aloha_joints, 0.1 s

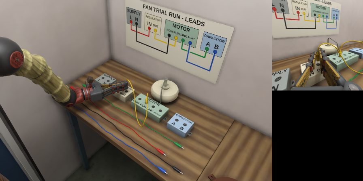R joints -30 44 65 46 -127 71 -20, 788 197 911, 95 -32 -4, -32 -95 1, 11. Torso joints 293. Base. Camera 264 -442 1597, 52 54 -66, 73 -69 1
[-0.524, 0.762, 1.131, 0.798, -2.222, 1.246, -0.357, 0.08, 0.293, 0.000, 0.000, 0.000]

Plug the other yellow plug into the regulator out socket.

[-0.523, 0.772, 1.129, 0.794, -2.224, 1.246, -0.354, 0.00, 0.293, 0.000, 0.000, 0.000]
